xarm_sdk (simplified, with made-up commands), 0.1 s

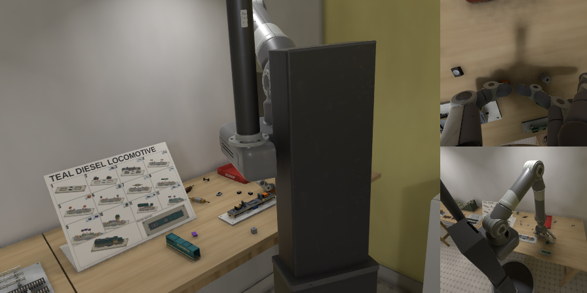R 454 -96 15, 3 -11 -99, 21 -97 12, 6, tips 0 -16 158, 30 125 157, 0 13 160, -30 122 159. Base. Camera -765 371 596, 94 -20 -29, -23 -97 -9
arm.set_servo_cartesian([453.8, -96.3, 15.1, 173.2, -0.2, 12.1])
arm.set_gripper_position(31)
arm.move_thumb(0.0, -15.6, 157.7)
arm.move_index(30.3, 124.8, 156.6)
arm.move_middle(0.0, 13.2, 159.8)
arm.move_ring(-30.3, 122.2, 159.3)
base.move(0.0, 0.0, 0.0)

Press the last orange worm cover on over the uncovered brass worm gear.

arm.set_servo_cartesian([451.6, -103.1, 13.0, 173.1, -0.1, 12.1])
arm.set_gripper_position(39)
arm.move_thumb(0.0, -17.2, 159.2)
arm.move_index(30.3, 124.6, 156.9)
arm.move_middle(0.0, 13.3, 159.8)
arm.move_ring(-30.3, 125.5, 156.0)
